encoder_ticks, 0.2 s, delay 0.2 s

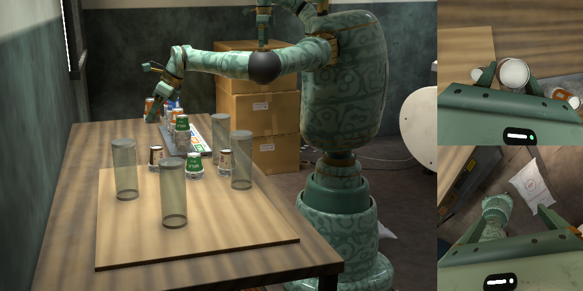R joints 146 63 -103 126 -100 125 -160, 350 -263 327, 0 0 -100, 0 -100 0, 110. L joints 95 70 -84 98 91 -80 64, 591 435 165, 50 9 -86, 17 -99 -1, 56. Torso joints 272. Base. Camera 22 1720 519, 25 -92 -31, -97 -26 -2
3713,2760,875,3484,906,3471,232,110,3128,2841,1090,3159,3085,1140,2773,56,272,0,0,2048

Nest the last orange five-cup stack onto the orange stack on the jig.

3710,2761,874,3485,905,3468,234,110,3169,2777,1095,3254,3145,1098,2745,53,273,0,0,2048
